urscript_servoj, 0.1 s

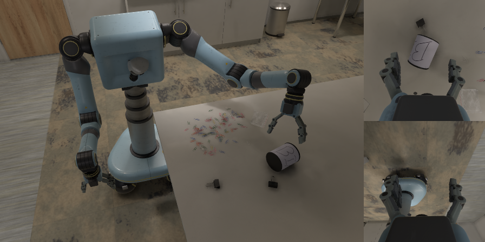R joints 30 0 88 0 -115 0, 493 -241 585, -13 0 -99, 0 -100 0, 104. L joints 61 41 65 50 -100 -67, 646 515 850, 41 -25 -88, -79 -58 -20, 104. Torso joints 253. Camera 1261 -36 1614, -72 17 -67, 25 97 -2
servoj([0.5213, -0.0027, 1.5316, -0.0072, -2.0152, -0.0007]) # right
rq_move(0) # right
servoj([1.0624, 0.7093, 1.1299, 0.8688, -1.7515, -1.1736]) # left
rq_move(0) # left
set_torso([0.253])

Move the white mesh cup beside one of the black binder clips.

servoj([1.1208, 0.6759, 1.0395, 0.8316, -1.7832, -1.3688]) # left
